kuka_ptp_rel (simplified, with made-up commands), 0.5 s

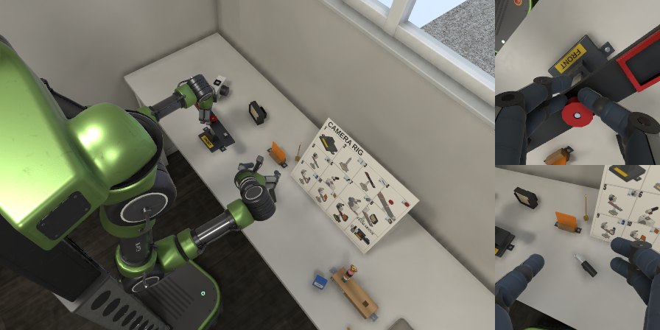R joints 23 -19 120 59 -88 43, 471 -218 1090, 75 14 -64, 18 -98 0, 69, tips 0 -44 146, 12 42 147, -12 42 147. L joints -11 17 71 -26 -62 -135, 602 158 946, -8 -1 -100, 88 46 -7, 8, tips 0 9 143, 12 -15 146, -12 -17 147. Torso joints 826. Base. Camera -45 -564 2124, 41 33 -85, 62 -78 0

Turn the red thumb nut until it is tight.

R: PTP_REL {A1 -0.45, A2 -0.49, A3 0.61, A4 -0.20, A5 0.38, A6 0.18}
R: GRIP(69.6)
L: PTP_REL {A1 0.36, A2 -0.45, A3 0.83, A4 0.51, A5 0.01, A6 -0.68}
L: GRIP(41.2)
L: SET_thumb({thumb_x 0.0, thumb_y 13.5, thumb_z 0.0})
L: SET_index({index_x 0.0, index_y -13.2, index_z 0.8})
L: SET_middle({middle_x 0.0, middle_y -14.1, middle_z 0.6})
SET_base({forward 0.1, left -0.7, turn_left -0.20})
